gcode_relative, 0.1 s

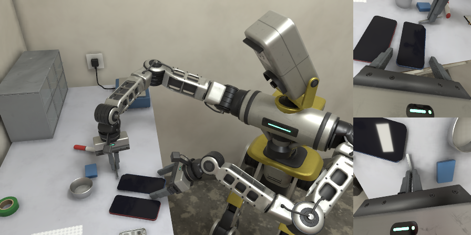R 451 -433 24, 3 5 -100, 82 -57 0, 5. L 422 -263 17, 36 -74 -58, -90 -43 -1, 95. Camera 936 186 741, -67 -49 -56, -59 81 0

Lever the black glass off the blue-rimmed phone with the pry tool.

T1 G91 G1 X-2.6 Y4.4 Z0.3 A0.0 B0.0 C0.0 S0.2
T2 G91 G1 X-3.6 Y7.7 Z0.2 A0.0 B0.0 C0.0 S98.0
